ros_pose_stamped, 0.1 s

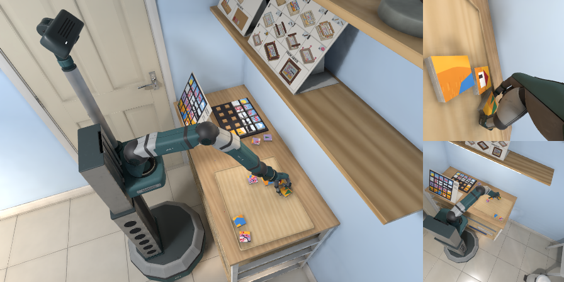R 713 -269 20, 12 -50 -85, 97 23 0, 30, tips 15 16 125, 15 78 125, 6 43 74. Base. Camera 178 -784 1227, 19 62 -76, 93 -35 -6
pose: {position: {x: 0.7134, y: -0.2687, z: 0.0205}, orientation: {x: 0.599, y: 0.754, z: -0.166, w: 0.212}}
gripper: {position: 0.0303}
thumb: {thumb_x: 0.0152, thumb_y: 0.0156, thumb_z: 0.1248}
index: {index_x: 0.0153, index_y: 0.0784, index_z: 0.1254}
middle: {middle_x: 0.0065, middle_y: 0.0434, middle_z: 0.0743}
base: {forward: 0.0000, left: 0.0000, turn_left: 0.000}

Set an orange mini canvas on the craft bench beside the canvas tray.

gripper: {position: 0.0148}
thumb: {thumb_x: 0.0152, thumb_y: 0.0207, thumb_z: 0.1238}
index: {index_x: 0.0153, index_y: 0.0731, index_z: 0.1245}
middle: {middle_x: 0.0065, middle_y: 0.0434, middle_z: 0.0713}
base: {forward: 0.0001, left: 0.0000, turn_left: 0.000}
